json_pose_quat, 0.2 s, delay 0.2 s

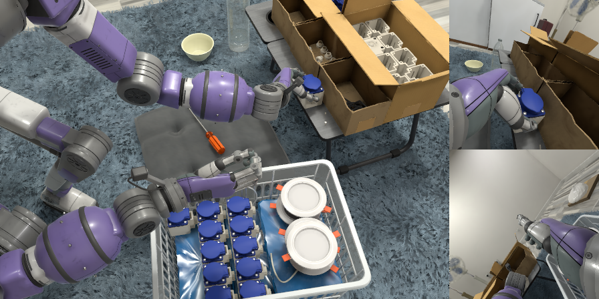R 529 197 508, -4 100 0, 100 4 0, 0, tips 65 96 79, 23 80 105, 5 84 111, -13 78 106. L 565 577 312, 58 53 -62, 68 -74 1, 64, tips 16 -6 124, 21 -80 125, 4 -88 125, -13 -83 121. Camera 751 -225 1166, -29 50 -82, 89 44 -4
{"right": {"position": [0.529, 0.197, 0.508], "rotation": [0.510, -0.490, -0.508, -0.491], "gripper": 0.000, "thumb": [0.065, 0.096, 0.079], "index": [0.023, 0.080, 0.105], "middle": [0.005, 0.084, 0.111], "ring": [-0.013, 0.078, 0.106]}, "left": {"position": [0.565, 0.577, 0.312], "rotation": [0.157, -0.837, -0.328, -0.408], "gripper": 0.064, "thumb": [0.016, -0.006, 0.124], "index": [0.021, -0.080, 0.125], "middle": [0.004, -0.088, 0.125], "ring": [-0.013, -0.083, 0.121]}}

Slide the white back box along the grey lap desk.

{"right": {"thumb": [0.064, 0.096, 0.079], "ring": [-0.013, 0.079, 0.106]}, "left": {"position": [0.555, 0.575, 0.312], "rotation": [0.137, -0.854, -0.277, -0.419], "gripper": 0.049, "thumb": [0.018, -0.044, 0.117], "index": [0.020, -0.059, 0.121], "middle": [0.005, -0.075, 0.123], "ring": [-0.012, -0.077, 0.121]}}
